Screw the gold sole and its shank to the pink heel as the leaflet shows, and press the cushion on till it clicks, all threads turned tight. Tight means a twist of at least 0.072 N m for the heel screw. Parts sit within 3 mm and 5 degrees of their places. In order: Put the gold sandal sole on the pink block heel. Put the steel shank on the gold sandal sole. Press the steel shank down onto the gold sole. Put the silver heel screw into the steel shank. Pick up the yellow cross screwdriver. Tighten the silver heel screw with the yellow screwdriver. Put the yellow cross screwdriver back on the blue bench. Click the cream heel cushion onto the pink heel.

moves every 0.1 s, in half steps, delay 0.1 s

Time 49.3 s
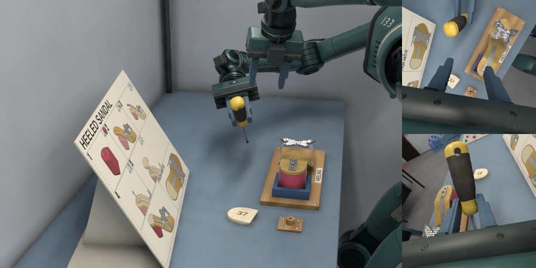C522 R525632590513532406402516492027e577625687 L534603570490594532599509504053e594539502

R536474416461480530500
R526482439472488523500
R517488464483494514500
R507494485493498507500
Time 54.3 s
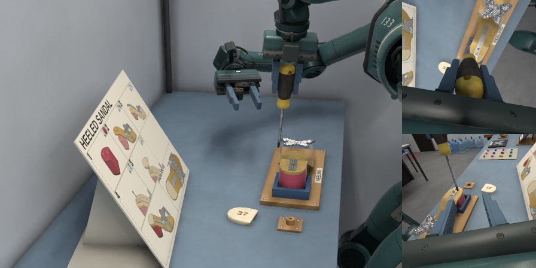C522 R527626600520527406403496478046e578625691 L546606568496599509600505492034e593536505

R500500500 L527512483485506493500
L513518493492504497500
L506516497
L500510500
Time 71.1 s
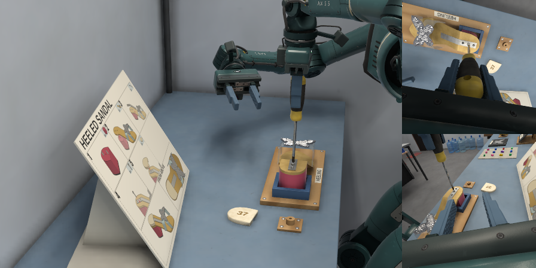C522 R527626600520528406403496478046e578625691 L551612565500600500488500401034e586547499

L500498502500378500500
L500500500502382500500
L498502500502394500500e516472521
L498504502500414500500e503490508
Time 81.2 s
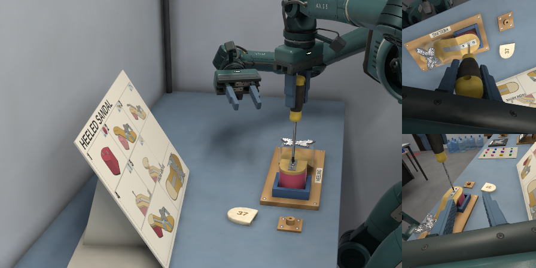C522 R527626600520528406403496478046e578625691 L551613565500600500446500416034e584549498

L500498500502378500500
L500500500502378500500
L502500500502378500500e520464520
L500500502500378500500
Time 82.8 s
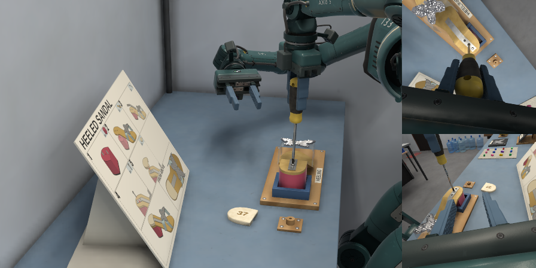C522 R527626600520528406403496478046e578625691 L551614565500600500509500400034e585545500

L500506496500626500500
L498506496500624500500
L498506498498624500500
L498506500498626500500
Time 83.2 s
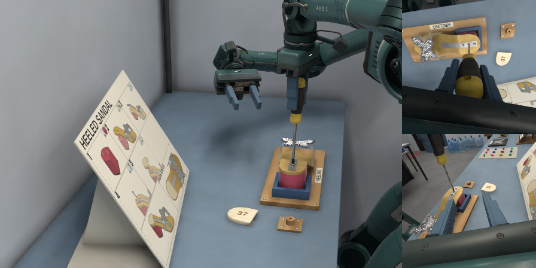C522 R527626600520528406403496478046e578625691 L551614565500600500428500431034e582552497

L498506500498620500500
L500500500500496500500
hold
L500500500
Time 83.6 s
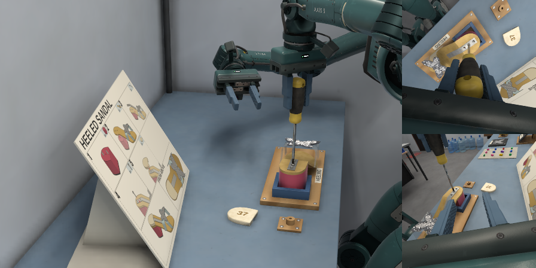C522 R527626600520528406403496478046e578625691 L550614565500600500415500448034e582553497

hold
hold
hold
L500502500500510500500
L498504498500526500500
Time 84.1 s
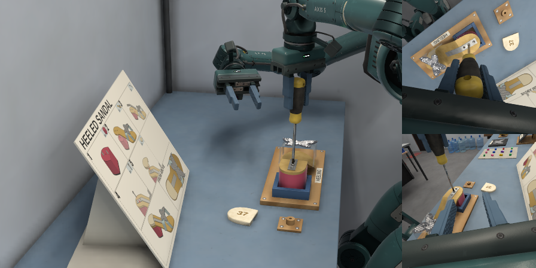C522 R527626600520528406403496478046e578625691 L550614565500600500415500447034e582552497

L498504498500536500500
L498504498500538500500
L498504500500528500500
hold
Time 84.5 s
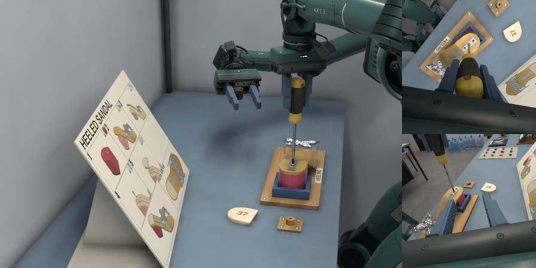C522 R527626600520528406403496478046e578625691 L550614565501600501405501470034e581554497

hold
R501502488496500498500 L502504500500500502500
R504502474492502499500 L502504500500498502500
R506502461488502497500 L498502500500494500500
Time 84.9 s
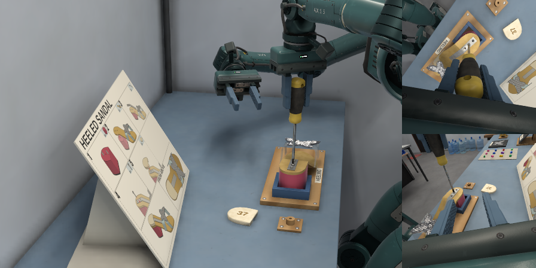C522 R527626598520525405402496478046e578626689 L550614565500600500405500470034e581554497

R508502457484502498500 L500498500500492500500
R506502459484502498500 L500492500500492500500
R505500465488502497500 L502482502500492502500
R502500480 L496472504502492502500
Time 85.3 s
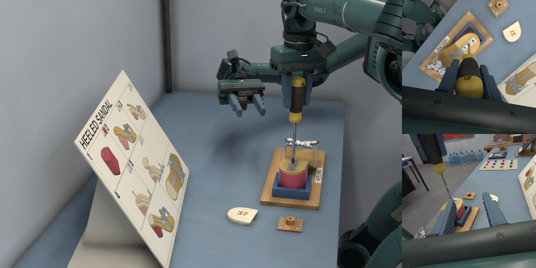C522 R528627590519515403402495480046e579630685 L550613565500600500406500465034e582553497

L486468505508494501500
L475478512518492504500
L462496524527488508500
L445522531531486507500
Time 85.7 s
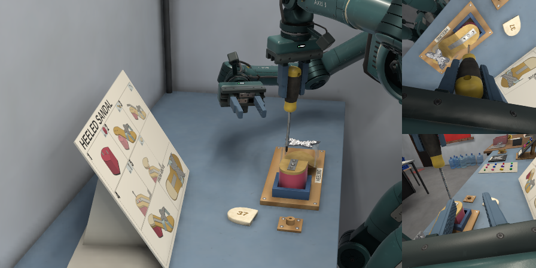C522 R529627588519514403402496480046e579631683 L545608568496599512409502459034e583555495

L437546534533488507500
L444560529527490508500
L456558522519492506500
L469546517510496503500
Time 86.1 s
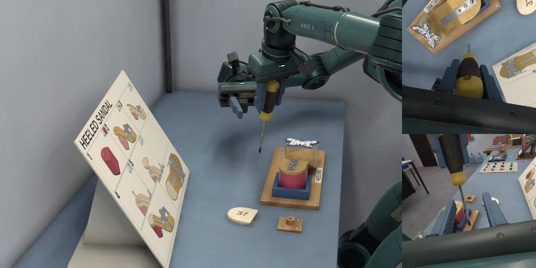C522 R528627588519514403402496480046e579631683 L535618574491595529412506453034e580560494

L481530512
L493514507
L498504502
hold
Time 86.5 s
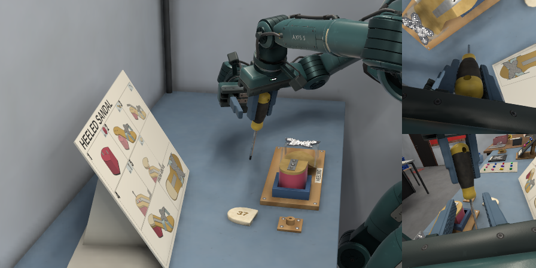C522 R529627588519514403402496480046e579631683 L531623576490594532412507452034e577561496

hold
R502500496498500500500
R503500490
R504500482
R508502473498500498500
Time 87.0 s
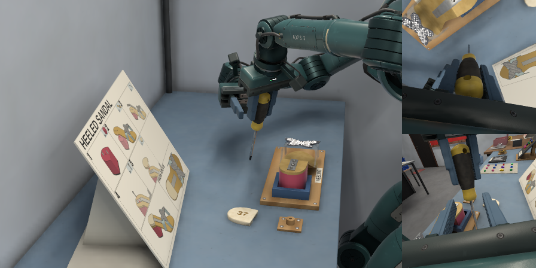C522 R529627586519513403402495480046e579631682 L531623576490594532412507452034e577561496

R509504465
R509504463
R507504467
R506504475
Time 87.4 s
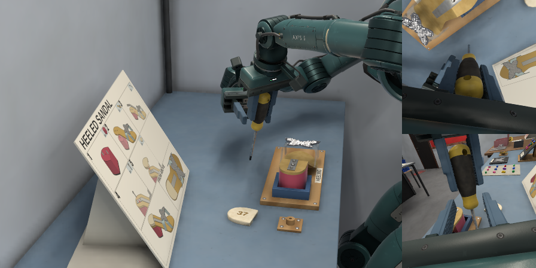C522 R531627580519512403402496480046e579632678 L531623576490594532412507452034e577561496

R503502486
R501500492
R500500496
hold
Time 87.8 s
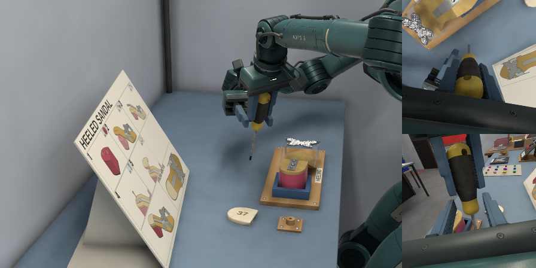C522 R531628577519512403402496480046e579632676 L531623576490594532412507452034e577561496

hold
R500500500500500500460
R500500500500500500460
R500500500500500500460
R500500500500500500465
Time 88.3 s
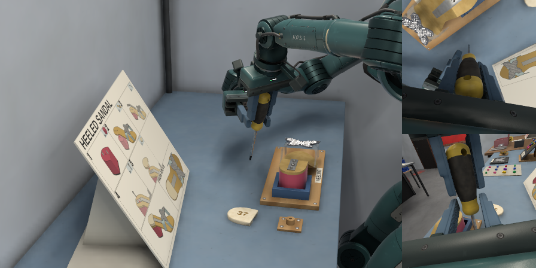C522 R531628577519512403402496480027e579632676 L532623576490594532412507452034e577561496

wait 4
L500500498500498500519
hold
hold
hold
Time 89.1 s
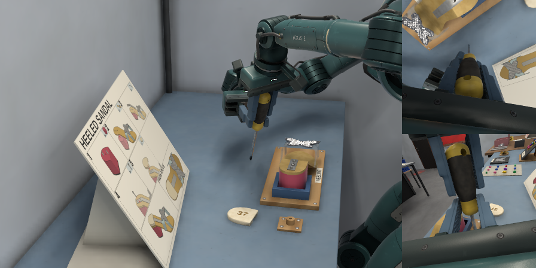C522 R531628576519512403402496480027e579632676 L532623575490594532413507452034e577561495

hold
hold
hold
hold
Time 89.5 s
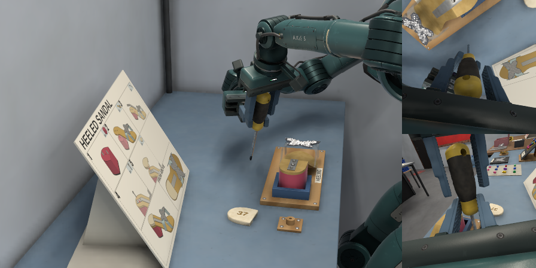C522 R531628577519512403402496480027e579632676 L531623575490594532413507452053e577561495

L502496500
L502486496
L503470490
L506452483
